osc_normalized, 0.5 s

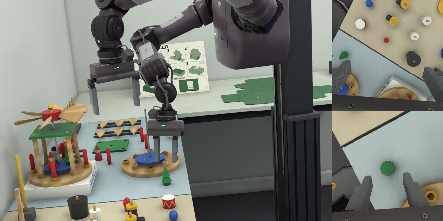R 364 95 85, 13 23 -97, 87 -50 0, 46. L 505 270 321, 0 0 -100, 93 36 0, 110. Base. Camera 557 1578 649, -13 -96 -26, -98 16 -9

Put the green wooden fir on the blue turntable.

[0.015, 0.028, -0.119, 0.000, 0.000, 0.000, 0.16, 0.000, 0.002, 0.000, 0.000, 0.000, 0.000, -1.00, 0.000, 0.000, 0.000]
